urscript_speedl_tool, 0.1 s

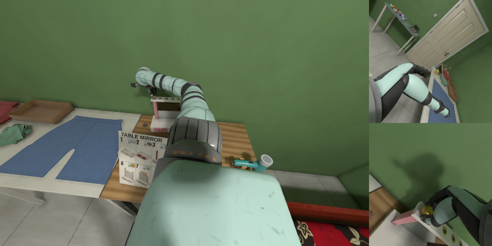R -186 466 712, 6 100 -2, 9 1 100, 20, tips 11 22 104, 18 54 105, 3 55 105. L -405 357 -122, -32 -1 95, 91 -29 31, 81, tips 13 10 103, 18 -89 104, 3 -89 105. Base. Head -80 45. Camera 720, 3 71 71, 100 -5 0

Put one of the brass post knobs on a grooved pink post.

speedl(in_tool([-0.003, 0.006, 0.001, 0.11, 0.02, 1.58]), a=5) # right
rq_move(239) # right
set_thumb([0.000, 0.000, 0.000]) # right
set_index([0.000, 0.000, 0.000]) # right
set_middle([0.000, 0.000, 0.000]) # right
speedl(in_tool([0.000, 0.000, 0.000, 0.00, 0.00, 0.00]), a=5) # left
rq_move(0) # left
set_thumb([0.000, 0.000, 0.000]) # left
set_index([0.000, 0.000, 0.000]) # left
set_middle([0.000, 0.000, 0.000]) # left
set_base([0.000, 0.000, 0.00])
set_head([0.00, 0.00])
